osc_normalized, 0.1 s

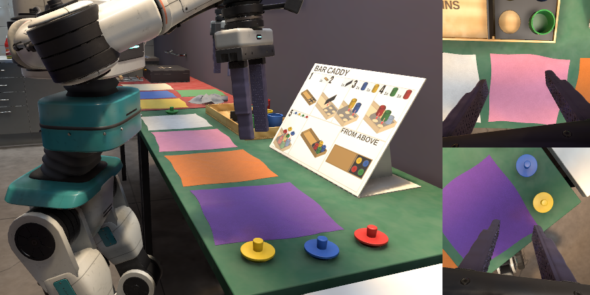R 455 -284 198, 13 -5 -99, -40 -92 -1, 51. L 331 418 226, -1 -1 -100, 57 -82 0, 90. Base. Camera 466 -947 361, -10 95 -29, 99 11 1

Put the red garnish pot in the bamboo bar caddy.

[0.000, 0.000, 0.000, 0.000, 0.000, 0.000, 0.20, 0.000, 0.000, 0.000, 0.000, 0.000, 0.000, -0.40, 0.000, 0.000, -0.026]
